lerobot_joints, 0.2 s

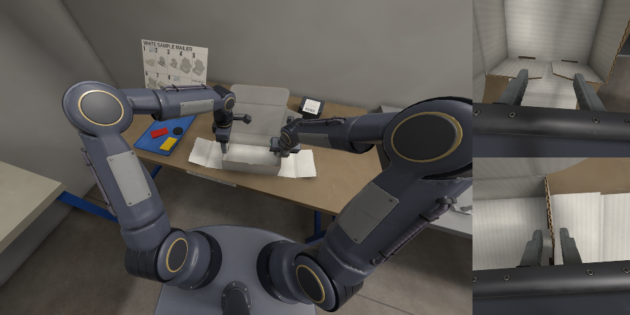R joints -25 28 -14 111 -35 31 39, 491 -142 48, 35 0 -94, 0 -100 0, 24. L joints -2 36 26 90 -35 70 -51, 480 97 88, -1 0 -100, -100 3 1, 63. Torso joints 389. Base. Head 6 54. Camera 43 7 613, 58 6 -81, 10 -99 0
{"right_j1.pos": -25.5, "right_j2.pos": 27.6, "right_j3.pos": -14.0, "right_j4.pos": 110.8, "right_j5.pos": -35.1, "right_j6.pos": 30.7, "right_j7.pos": 39.1, "right_grip.pos": 22, "left_j1.pos": -1.9, "left_j2.pos": 36.1, "left_j3.pos": 25.9, "left_j4.pos": 90.3, "left_j5.pos": -35.3, "left_j6.pos": 70.0, "left_j7.pos": -50.9, "left_grip.pos": 57, "t1.pos": 389.3, "forward.pos": 0.0, "left.pos": 0.0, "turn_left.pos": 0.0, "pan.pos": 5.7, "tilt.pos": 54.5}

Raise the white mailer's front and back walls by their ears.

{"right_j1.pos": -21.9, "right_j2.pos": 22.7, "right_j3.pos": -8.9, "right_j4.pos": 104.1, "right_j5.pos": -26.8, "right_j6.pos": 45.4, "right_j7.pos": 30.0, "right_grip.pos": 0, "left_j1.pos": -1.6, "left_j2.pos": 36.6, "left_j3.pos": 25.5, "left_j4.pos": 91.2, "left_j5.pos": -35.8, "left_j6.pos": 68.7, "left_j7.pos": -50.5, "left_grip.pos": 59, "t1.pos": 388.5, "forward.pos": 0.0, "left.pos": -0.1, "turn_left.pos": 0.0, "pan.pos": 5.7, "tilt.pos": 54.5}
